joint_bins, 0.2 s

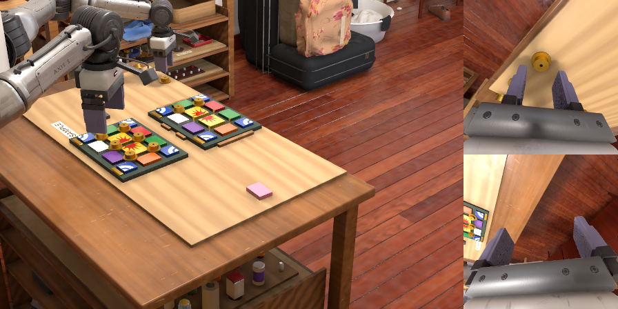R joints 113 45 -86 107 112 -104 66, 460 -202 359, 0 0 -100, 0 -100 0, 94. L joints 106 100 -116 83 89 -80 -22, 307 728 69, 0 0 -100, -10 -99 0, 42. Torso joints 227. Base. Camera 941 -1415 991, -17 85 -49, 98 19 -1

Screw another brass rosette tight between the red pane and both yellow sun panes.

128 128 128 128 128 128 128 255 128 128 128 129 128 129 129 114 128 128 128 128
